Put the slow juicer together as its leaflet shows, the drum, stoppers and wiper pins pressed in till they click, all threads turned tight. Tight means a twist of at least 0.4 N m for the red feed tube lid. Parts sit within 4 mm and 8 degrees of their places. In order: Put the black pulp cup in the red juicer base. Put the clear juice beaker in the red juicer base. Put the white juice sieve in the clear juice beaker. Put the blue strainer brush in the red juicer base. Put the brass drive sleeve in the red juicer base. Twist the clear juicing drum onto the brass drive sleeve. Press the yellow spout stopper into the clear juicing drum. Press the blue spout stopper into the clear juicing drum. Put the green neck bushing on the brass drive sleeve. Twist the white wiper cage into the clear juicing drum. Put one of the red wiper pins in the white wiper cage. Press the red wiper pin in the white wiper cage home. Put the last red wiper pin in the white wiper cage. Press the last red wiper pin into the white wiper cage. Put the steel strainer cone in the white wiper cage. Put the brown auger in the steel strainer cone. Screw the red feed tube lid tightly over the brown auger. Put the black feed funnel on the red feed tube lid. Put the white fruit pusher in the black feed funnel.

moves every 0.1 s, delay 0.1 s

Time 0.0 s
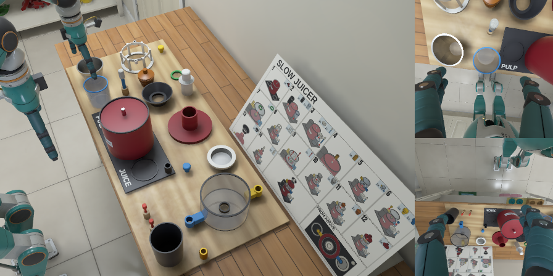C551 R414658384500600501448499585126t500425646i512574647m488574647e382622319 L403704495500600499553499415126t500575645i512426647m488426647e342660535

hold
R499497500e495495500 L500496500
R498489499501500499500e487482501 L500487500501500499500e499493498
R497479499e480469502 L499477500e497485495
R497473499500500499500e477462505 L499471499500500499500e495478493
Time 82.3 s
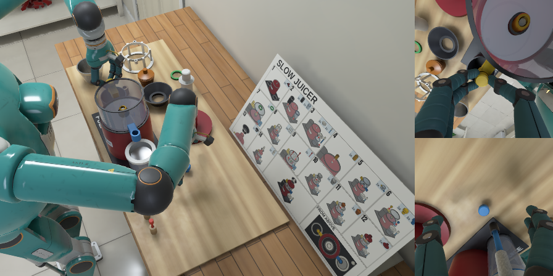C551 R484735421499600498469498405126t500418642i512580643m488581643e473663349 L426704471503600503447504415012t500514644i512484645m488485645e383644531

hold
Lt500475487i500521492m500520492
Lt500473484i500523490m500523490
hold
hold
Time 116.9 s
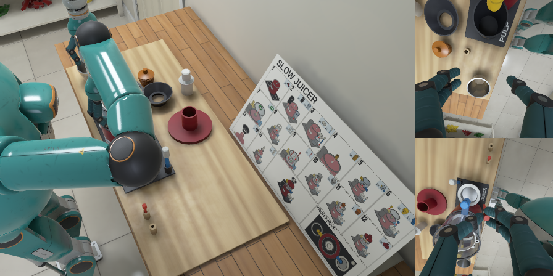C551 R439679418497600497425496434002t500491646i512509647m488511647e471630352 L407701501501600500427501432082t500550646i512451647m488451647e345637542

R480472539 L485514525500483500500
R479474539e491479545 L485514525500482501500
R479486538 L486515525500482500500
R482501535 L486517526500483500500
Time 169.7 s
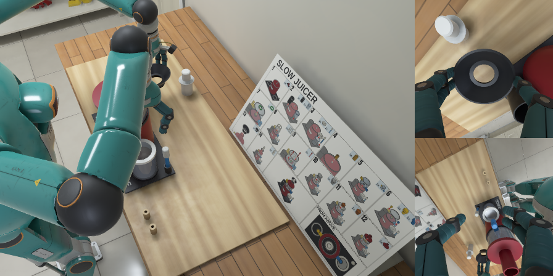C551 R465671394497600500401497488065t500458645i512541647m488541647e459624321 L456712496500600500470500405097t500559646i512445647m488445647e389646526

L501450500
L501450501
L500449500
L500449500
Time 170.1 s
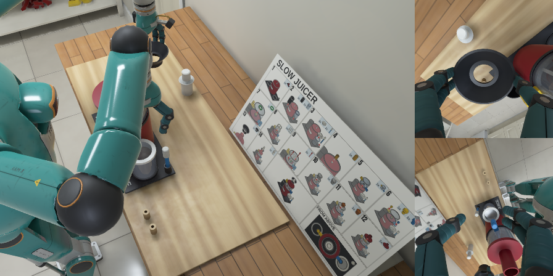C551 R465671395497600500401497488065t500458645i512541647m488541647e459624321 L456686496500600500470500405097t500559646i512445647m488445647e388634525

L500450498
L497453490
L493457481
L489467470
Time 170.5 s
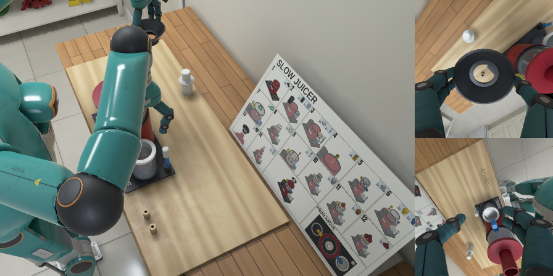C551 R465671395497600500401497488065t500458645i512541647m488541647e459624321 L455668491500600500470500405097t500559646i512445647m488445647e389625521

L485477460
L483486455e504485489
L483491454500499500500e505486487
L483494453e507489486
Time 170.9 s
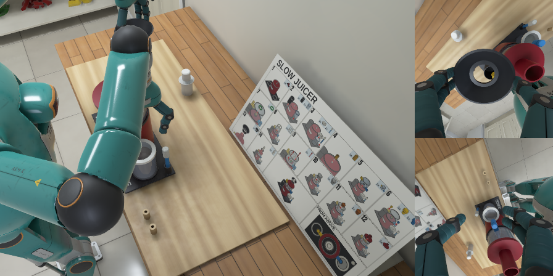C551 R465671394497600500401497488065t500458645i512541647m488541647e459625321 L448661472500600501470501405097t500559646i512445647m488445647e391618516

L482493452
L483498454
L485500458
L489507470
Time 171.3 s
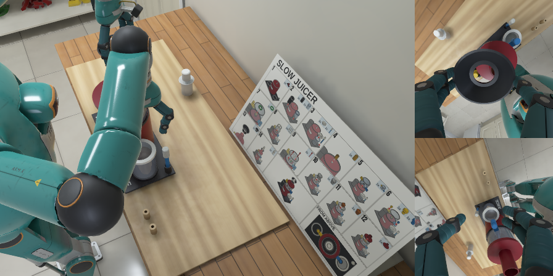C551 R465671394497600500401497488065t500458645i512541647m488541647e459625321 L441660452500600501470501404097t500559646i512445647m488445647e395614508

L493512483
L497510493
hold
hold
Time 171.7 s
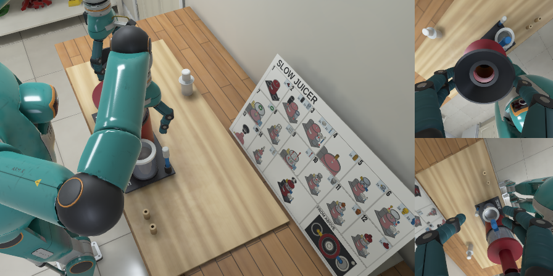C551 R465671395497600500401497488065t500458645i512541647m488541647e459625321 L439663447500600501470500404097t500559646i512445647m488445647e397615507

hold
hold
L499504500499500500500
L498508500498500500500
L499508500
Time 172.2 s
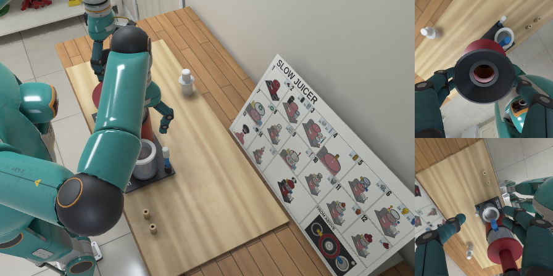C551 R465671394497600500401497488065t500458645i512541647m488541647e459625321 L439665447500600499470499404097t500559646i512445647m488445647e397616508

L500506500
L500506500
L500506500
L500507500
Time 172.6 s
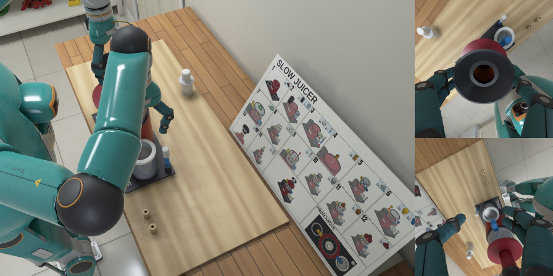C551 R465671394497600500401497488065t500458645i512541647m488541647e459625321 L439668447500600499471499404097t500559646i512445647m488445647e397618509

L500507500
L500504500
hold
hold
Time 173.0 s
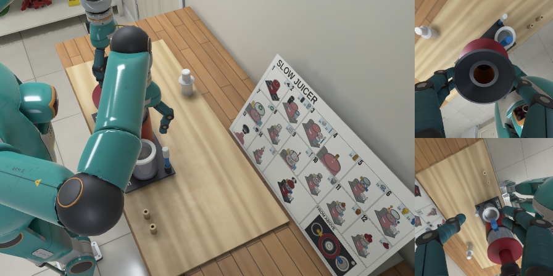C551 R465671395497600500401497488065t500458645i512541647m488541647e459625321 L439669447500600499471499404098t500560646i512444647m488444647e397619509

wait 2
Lt500494501i500505501m500505501
Lt500499500i500500501m500500501
Lt500502500i500498500m500498500
Lt500503500i500497500m500498500
Lt500504500i500497500m500497500
Lt500507500i500493500m500492500
Lt500510501i500485500m500484500
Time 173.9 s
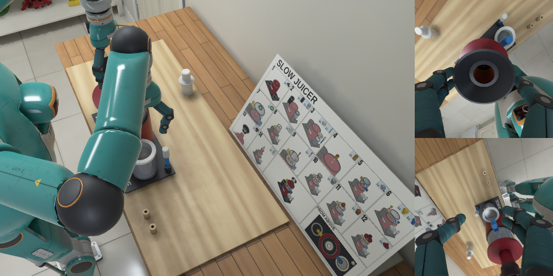C551 R465671395497600500401497488065t500458645i512541647m488541647e459625321 L439669447500600499471499404107t500565645i512440647m488440647e397619509

Li500487500
Lt500506500i500491499
Lt500503499
hold
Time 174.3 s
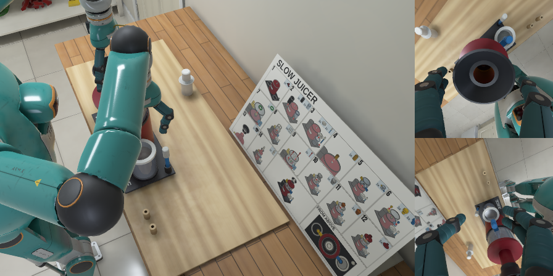C551 R465671395497600500401497488065t500458645i512541647m488541647e459625321 L439669447500600499471499404126t500574646i512427647m488426647e397619509

Li500499500
Lt500501500
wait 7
L500488500t500492500i500509500m500508500
L502476502t500488500i500512500m500512500
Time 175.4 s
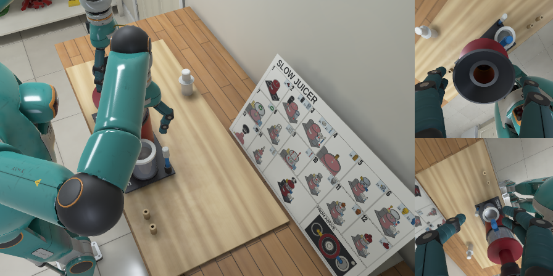C551 R465671395497600500401497488065t500458645i512541647m488541647e459625321 L439669447500600499471499404126t500575646i512426647m488426647e397618509

L510471513t500489500i500511500m500511500
L518475525501500500500t500491499i500510499m500510499e494491501
L525486535t500493500i500511500m500510500e496498504
L530499540t500494500i500511500m500511500e499506506
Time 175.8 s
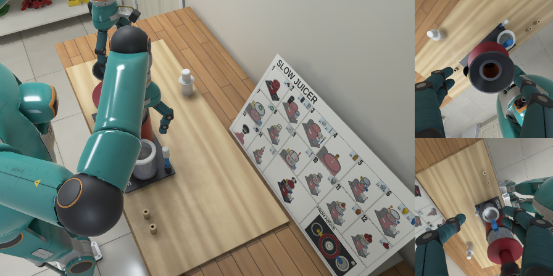C551 R465671394497600500401497488065t500458645i512541647m488541647e459625321 L444657455500600499470499405103t500561646i512441647m488441647e395615509

L531507542501500500500t500494500i500512500m500512500
L531508541t500493500i500511500m500511500
L530509541t500493500i500511500m500511500
L530509541t500492500i500510500m500510500
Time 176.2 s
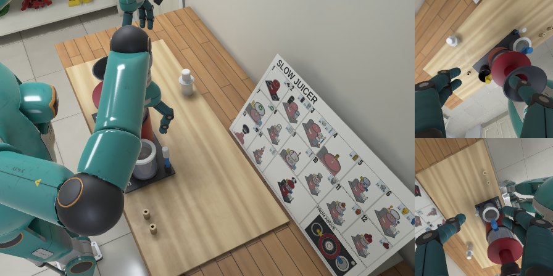C551 R465671395497600500401497488065t500458645i512541647m488541647e459625321 L459661476500600499470499405079t500552646i512456647m488456647e396620511

L530510541t500492500i500505500m500505500
L530510540502501499500t500491500i500504500m500505500
L530512539t500491500
L529516538t500502500m500502500
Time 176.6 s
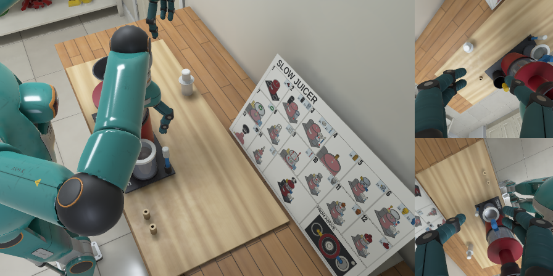C551 R465671395497600500401497488065t500458645i512541647m488541647e459625321 L471665492500600500469500405065t500544646i512462647m488462647e401625507

L525527533t500498499i500505499m500505499
L519538524501500500500i500501500m500501500
L511546514t500493499i500503499m500503499
L505550505501500499500t500497500i500499500m500498500
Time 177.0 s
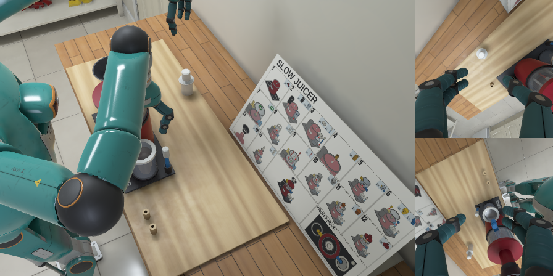C551 R465671394497600500401497488065t500458645i512541647m488541647e459625321 L480681505499600501469501405059t500541645i512464646m488465646e407634503

L501551501t500497500i500499500
L500551499
L500551499
L500548499
